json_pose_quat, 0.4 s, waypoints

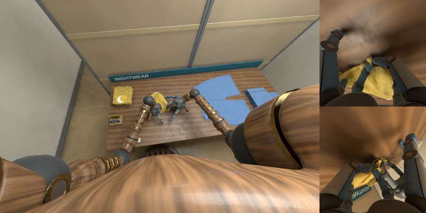R 523 -166 51, 0 70 -71, 0 71 70, 0, tips 0 -12 176, 124 0 174, 0 8 173, -115 0 177. L 508 -49 19, 6 -19 -98, -32 93 -20, 0, tips 0 11 176, 115 0 177, 0 -8 174, -116 0 177. Base. Camera 97 -13 969, 44 -7 -89, -16 -99 0
{"right": {"position": [0.523, -0.166, 0.051], "rotation": [0.002, 0.002, 0.925, 0.380], "gripper": 0.000, "thumb": [0.000, -0.012, 0.176], "index": [0.124, 0.000, 0.174], "middle": [0.000, 0.008, 0.173], "ring": [-0.115, 0.000, 0.177]}, "left": {"position": [0.508, -0.049, 0.019], "rotation": [0.014, -0.163, 0.981, -0.099], "gripper": 0.000, "thumb": [0.000, 0.011, 0.176], "index": [0.115, 0.000, 0.177], "middle": [0.000, -0.008, 0.174], "ring": [-0.116, 0.000, 0.177]}, "base": [0.000, 0.000, 0.000]}

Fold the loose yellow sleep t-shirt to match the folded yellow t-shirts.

{"right": {"position": [0.529, -0.166, 0.074], "rotation": [-0.001, 0.003, 0.928, 0.373], "thumb": [0.000, 0.010, 0.160], "index": [0.129, 0.000, 0.171], "middle": [0.000, -0.020, 0.152]}, "left": {"position": [0.509, -0.047, 0.027], "rotation": [0.002, -0.131, 0.980, -0.148], "thumb": [0.000, -0.012, 0.160], "index": [0.116, 0.000, 0.177], "middle": [0.000, 0.021, 0.151], "ring": [-0.115, 0.000, 0.177]}}
